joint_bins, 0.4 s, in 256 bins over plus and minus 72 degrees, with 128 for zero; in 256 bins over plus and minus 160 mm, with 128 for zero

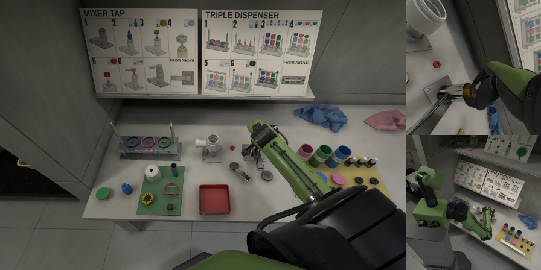R joints -4 35 99 -62 12, 458 -454 118, -6 -48 -88, 99 -14 1, 17, tips 17 25 124, 17 71 126, 7 43 68, -10 40 60. Torso joints 880. Base. Head -25 53. Camera 117 -32 787, 55 -25 -80, -42 -91 0

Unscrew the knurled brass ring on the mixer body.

104 139 124 196 81 10 126 114 134 125 141 135 128 128 125 128 129 126 128 128 128 128 128 128
